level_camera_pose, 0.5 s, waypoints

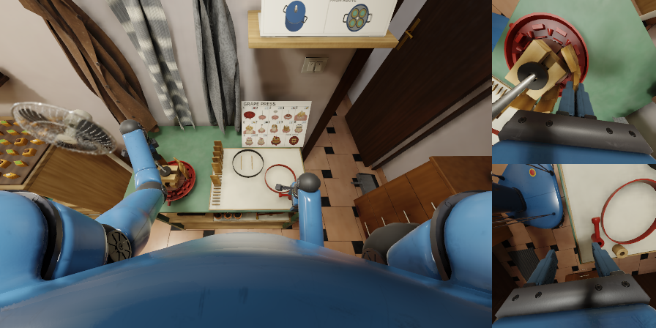R 219 760 225, 0 100 0, 3 0 100, 67. L -472 742 458, 0 100 0, -57 0 82, 8. Base. Head 0 61. Camera 936, 0 87 49, 100 0 0
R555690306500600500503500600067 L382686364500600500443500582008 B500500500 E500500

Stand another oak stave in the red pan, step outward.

L382686364500600500443500582000
